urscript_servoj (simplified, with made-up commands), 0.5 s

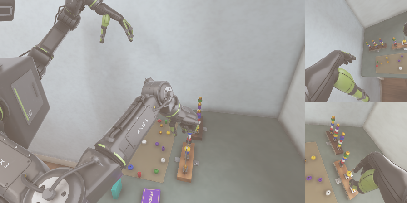R joints 73 42 -61 92 63 -72 38, 590 -173 161, -3 17 -99, 99 16 0, 11, tips 15 28 124, 15 65 126, 6 44 74, -10 40 66, -21 39 59. L joints 137 39 -89 101 -81 96 -118, 425 142 438, 0 0 -100, -100 0 0, 96, tips 15 12 123, 21 -106 124, 4 -106 125, -13 -107 122, -28 -104 102. Torso joints 372. Base. Camera 393 -632 544, 19 86 -47, 97 -24 -4
right: servoj([1.2807, 0.7389, -1.0613, 1.6028, 1.1080, -1.2610, 0.6697])
right: rq_move(226)
right: set_thumb([0.015, 0.028, 0.124])
right: set_index([0.015, 0.065, 0.126])
right: set_middle([0.006, 0.044, 0.074])
right: set_ring([-0.010, 0.040, 0.066])
right: set_little([-0.021, 0.039, 0.059])
left: servoj([2.3939, 0.6873, -1.5544, 1.7668, -1.4115, 1.6702, -2.0520])
left: rq_move(0)
left: set_thumb([0.015, 0.012, 0.123])
left: set_index([0.021, -0.106, 0.124])
left: set_middle([0.004, -0.106, 0.125])
left: set_ring([-0.013, -0.107, 0.122])
left: set_little([-0.028, -0.104, 0.102])
set_torso([0.372])
set_base([0.000, 0.000, 0.0000])

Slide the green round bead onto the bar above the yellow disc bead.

right: servoj([1.0558, 0.9495, -1.0673, 1.9493, 0.9909, -1.1670, 0.8388])
right: rq_move(225)
right: set_thumb([0.015, 0.029, 0.124])
right: set_little([-0.021, 0.039, 0.060])
left: servoj([2.3924, 0.6862, -1.5553, 1.7641, -1.4126, 1.6694, -2.0538])
